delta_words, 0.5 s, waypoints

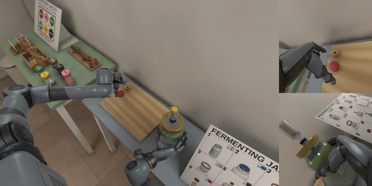R 94 721 360, 27 8 96, 96 -1 -27, 96, tips 17 -12 122, 29 108 123, 6 106 125, -18 105 121. L -171 778 689, -1 100 1, -12 0 -99, 66, tips 17 9 123, 29 -103 125, 6 -44 75, -13 -40 66. Base. Camera 1630, -5 77 63, 100 6 0

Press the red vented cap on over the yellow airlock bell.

R right 1 tipaway 0 close 8t498530502i505481505m503482501r493489502 L right 1 down 10 close 13t500492501i499514499m500500499r500500500
